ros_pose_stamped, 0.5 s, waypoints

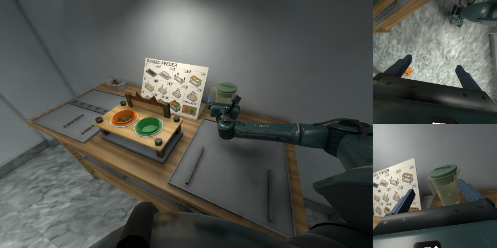R 606 -333 186, 93 -38 -2, -38 -92 -8, 106. L 243 414 273, 1 0 -100, -98 -18 -1, 110. Base. Head -15 42. Camera 110 -22 531, 72 -20 -67, -26 -96 0
right_pose: {position: {x: 0.6057, y: -0.3333, z: 0.1862}, orientation: {x: 0.694, y: -0.166, z: 0.693, w: 0.106}}
right_gripper: {position: 0.1058}
left_pose: {position: {x: 0.2428, y: 0.4137, z: 0.2735}, orientation: {x: -0.767, y: 0.642, z: -0.002, w: 0.003}}
left_gripper: {position: 0.1100}
base: {forward: 0.0000, left: 0.0000, turn_left: 0.000}
head: {pan: -0.265, tilt: 0.732}

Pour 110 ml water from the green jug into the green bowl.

right_pose: {position: {x: 0.5935, y: -0.3458, z: 0.1660}, orientation: {x: 0.702, y: -0.178, z: 0.667, w: 0.174}}
base: {forward: -0.0001, left: 0.0000, turn_left: 0.000}
head: {pan: -0.268, tilt: 0.732}
